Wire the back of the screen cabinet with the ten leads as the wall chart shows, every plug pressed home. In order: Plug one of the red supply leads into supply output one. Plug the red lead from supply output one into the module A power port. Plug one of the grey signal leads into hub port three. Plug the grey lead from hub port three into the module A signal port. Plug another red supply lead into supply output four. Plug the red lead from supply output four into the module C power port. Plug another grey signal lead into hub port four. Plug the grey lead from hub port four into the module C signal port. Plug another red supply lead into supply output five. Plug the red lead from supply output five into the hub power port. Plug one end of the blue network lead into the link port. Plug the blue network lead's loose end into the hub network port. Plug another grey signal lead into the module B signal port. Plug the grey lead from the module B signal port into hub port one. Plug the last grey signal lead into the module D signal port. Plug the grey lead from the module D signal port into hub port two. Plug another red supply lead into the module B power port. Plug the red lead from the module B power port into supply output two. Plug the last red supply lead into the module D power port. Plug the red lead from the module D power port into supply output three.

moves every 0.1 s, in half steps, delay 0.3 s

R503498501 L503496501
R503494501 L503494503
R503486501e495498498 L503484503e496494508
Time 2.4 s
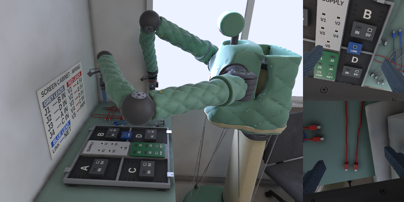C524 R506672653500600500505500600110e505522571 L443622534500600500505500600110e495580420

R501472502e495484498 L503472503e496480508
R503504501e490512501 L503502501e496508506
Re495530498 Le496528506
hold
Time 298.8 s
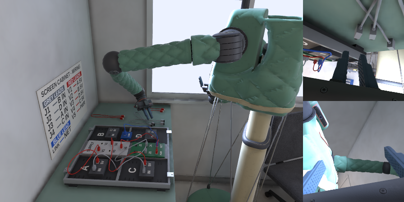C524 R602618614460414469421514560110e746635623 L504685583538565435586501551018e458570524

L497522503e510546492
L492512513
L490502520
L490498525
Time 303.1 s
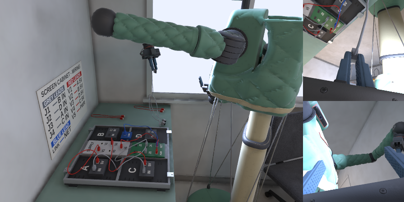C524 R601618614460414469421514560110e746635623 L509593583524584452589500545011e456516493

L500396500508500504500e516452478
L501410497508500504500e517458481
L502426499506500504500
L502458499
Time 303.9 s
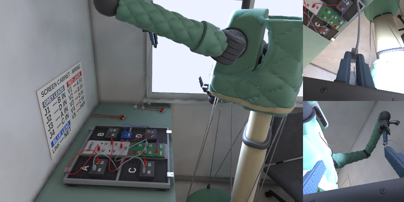C524 R602618614460414469421514560110e746635623 L509556583519590461589501545011e462497485

hold
hold
hold
L501498497
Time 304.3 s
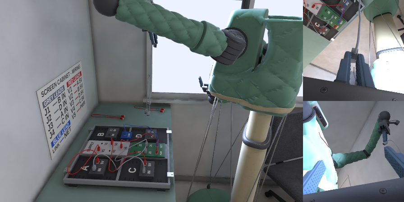C524 R601618614460414469421515560110e746635623 L508556584520590461589500545011e462497484

hold
hold
hold
hold
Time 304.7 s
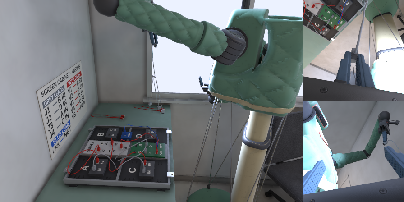C524 R602618614460414469421514560110e746635623 L509556583520590461589500545011e462497484

hold
hold
hold
hold
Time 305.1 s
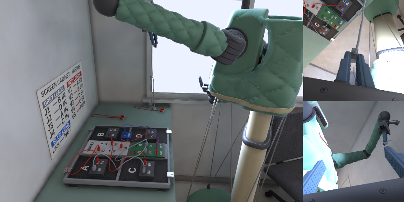C524 R601618614460414469421514560110e746635623 L509556583520590461589500545011e462497484

hold
hold
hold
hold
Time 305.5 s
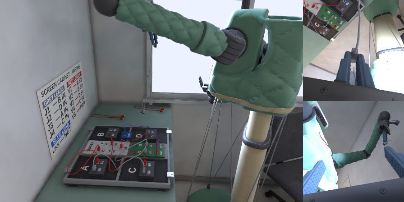C524 R601618614460414469421514560110e746635623 L509556583520590461589500545011e462497484

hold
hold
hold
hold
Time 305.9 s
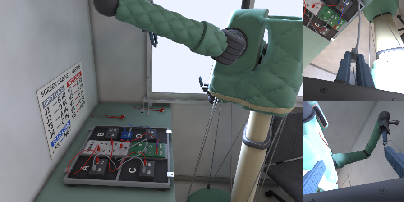C524 R601618614460414469421514560110e746635623 L509556583520590461589500545011e462497484

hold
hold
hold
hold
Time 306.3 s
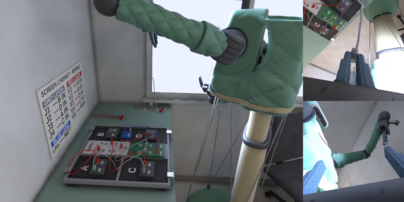C524 R601618614460414469421514560110e746635623 L509556583520590461589500545011e462497484

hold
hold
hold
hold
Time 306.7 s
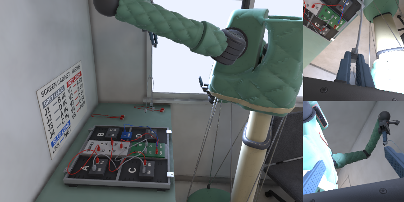C524 R601618614460414469421514560110e746635623 L509556583520590461589500545011e462497484

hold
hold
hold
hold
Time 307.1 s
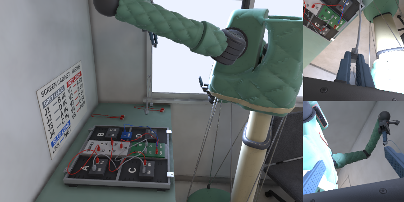C524 R601618614460414469421514560110e746635623 L509556583520590461589500545011e462497484

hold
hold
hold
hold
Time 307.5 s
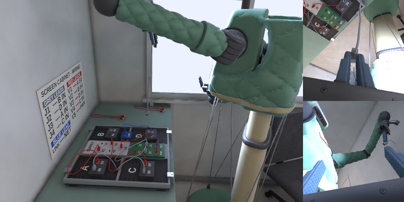C524 R601618614460414469421514560110e746635623 L509556583520590461589500545011e462497484

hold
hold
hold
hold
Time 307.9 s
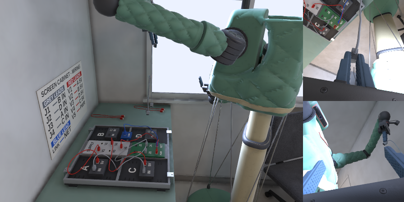C524 R601618614460414469421514560110e746635623 L509556583520590461589500545011e462497484

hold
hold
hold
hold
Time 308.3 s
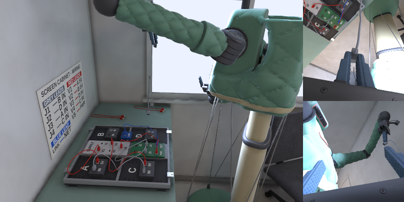C524 R601618614460414469421514560110e746635623 L509556583520590461589500545011e462497484

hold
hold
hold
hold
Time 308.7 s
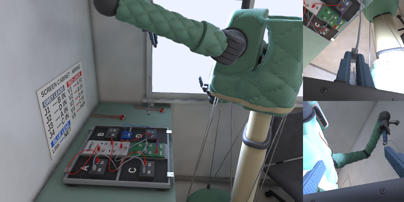C524 R601618614460414469421514560110e746635623 L509556583520590461589500545011e462497484

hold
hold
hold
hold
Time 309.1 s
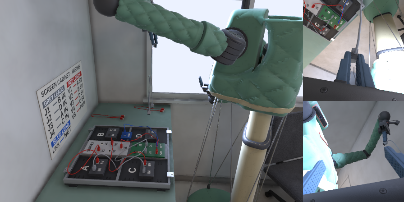C524 R601618614460414469421514560110e746635623 L509556583520590461589500545011e462497484

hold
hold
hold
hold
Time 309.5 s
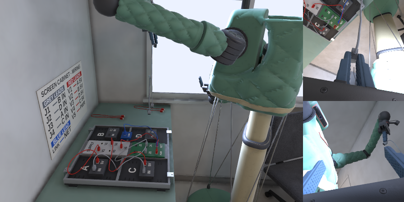C524 R601618614460414469421514560110e746635623 L509556583520590461589500545011e462497484

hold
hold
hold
L499498498500510500500
L495500498500524500500
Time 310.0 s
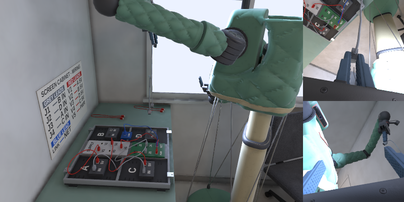C524 R601618614460414469421514560110e746635623 L509556583520590461589500545011e462497484

L490502497500540500500e500494523
L487502498500552500500e513462525
L485500501501562502500e526430527
L486502503501568502500e535420526
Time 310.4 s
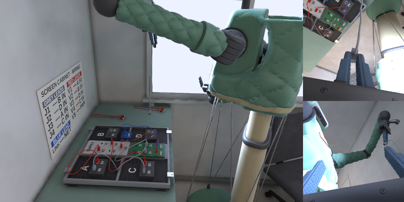C524 R601618614460414469421514560110e746635623 L508556583515590460594500535011e462498485

L494504506501572502500e523446530
L501510510500572500500e518464532
L503512514500570500500e514470529
L503512516500572500500e509484525
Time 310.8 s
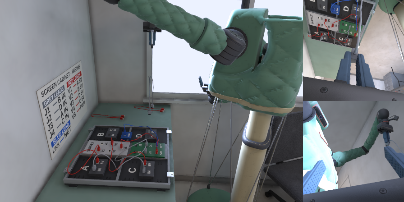C524 R601618614460414469421514560110e746635623 L504558584496590457600500491011e466486490

L508514518500572500500e497504522
L514516521500572500500e490516520
L517516524502572499500e489518518
L519516525502570499500e489520512
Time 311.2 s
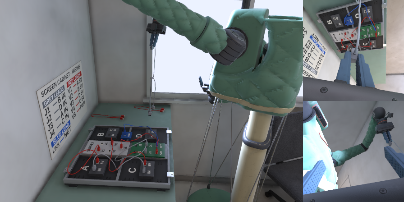C524 R602618614460414469421514560110e746635623 L505560588475590464582499443011e470479495

L522514526502570499500e491520512
L524516528500572500500e488524508
L527516529500572500500e487524506
L527516529502570499500e487526500
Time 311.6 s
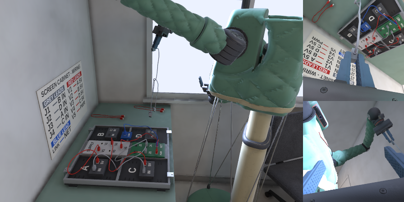C524 R601618614460414469421514560110e746635623 L508564593461590480544499410011e468482499

L527514529502572499500e479546495
L528514526502572499500e475554490
L530514526502572499500e480548486
L529510524502570499500
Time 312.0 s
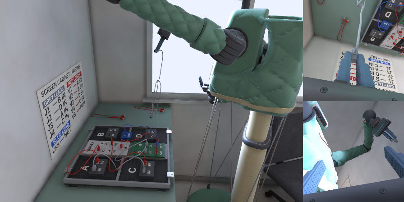C524 R602618614460414469421514560110e746635623 L513568600457590502495499400011e466486501

L531510521500572500500
L529506517500572500500
L526504514499568498500
L521502512501562497500e491532463
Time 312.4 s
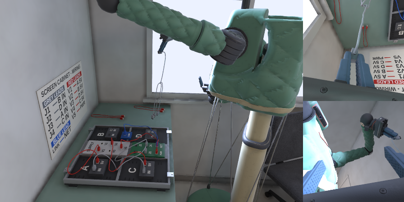C524 R601618614460414469421514560110e746635623 L519571606463590523446500416011e462495499

L517502507502548499500
L514500504502536499500
L509498501500520500500
hold
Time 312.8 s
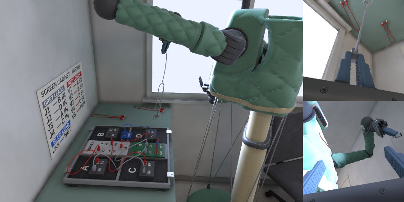C524 R602618614460414469421514560110e746635623 L524572610478590537414500449011e460501493

hold
L503498497
hold
hold
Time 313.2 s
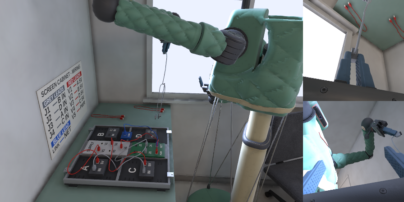C524 R601618614460414469421514560110e746635623 L525572610482590539408500460011e460503490

hold
L502498495
hold
hold
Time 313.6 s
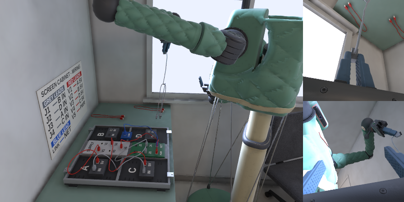C524 R602618614460414469421514560110e746635623 L525573610482590539409500459011e460503490

hold
hold
hold
hold
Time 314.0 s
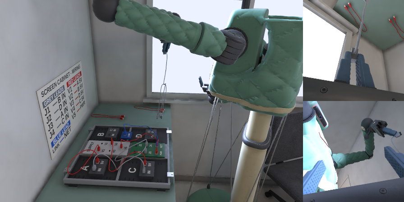C524 R601618614460414469421514560110e746635623 L525573610482590539409500459011e460503490

hold
hold
hold
hold
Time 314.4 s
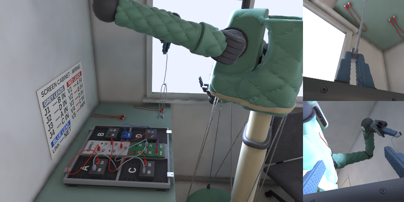C524 R601618614460414469421514560110e746635623 L525573610482590539409500459011e460503490

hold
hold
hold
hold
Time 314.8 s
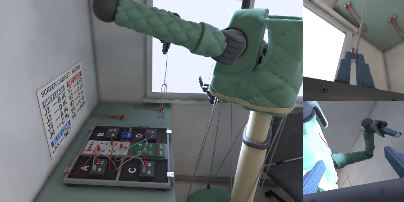C524 R601618614460414469421514560110e746635623 L525573610482590539409500459011e460503490

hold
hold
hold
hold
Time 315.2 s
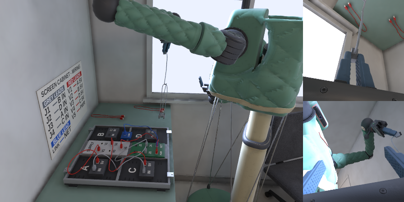C524 R601618614460414469421514560110e746635623 L525573610482590539409500459011e460503490

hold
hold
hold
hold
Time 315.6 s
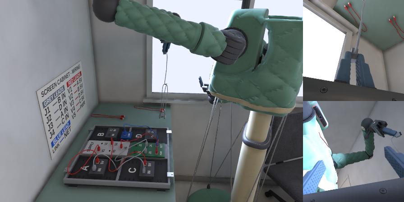C524 R601618614460414469421514560110e746635623 L525573610482590539409500459011e460503490

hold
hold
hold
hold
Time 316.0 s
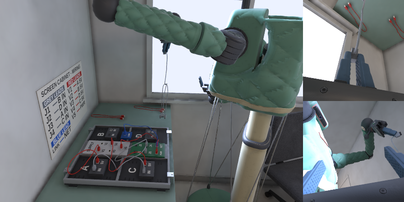C524 R601618614460414469421514560110e746635623 L525573610482590539409500459011e460503490

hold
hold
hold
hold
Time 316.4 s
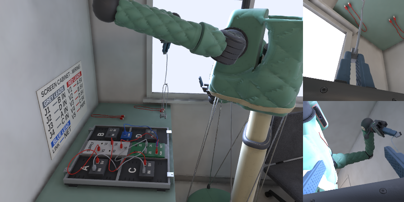C524 R601618614460414469421514560110e746635623 L525573610482590539409500459011e460503490

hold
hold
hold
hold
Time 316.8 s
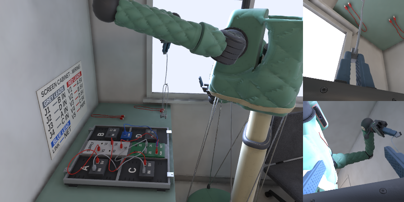C524 R601618614460414469421514560110e746635623 L525573610482590539409500459011e460503490

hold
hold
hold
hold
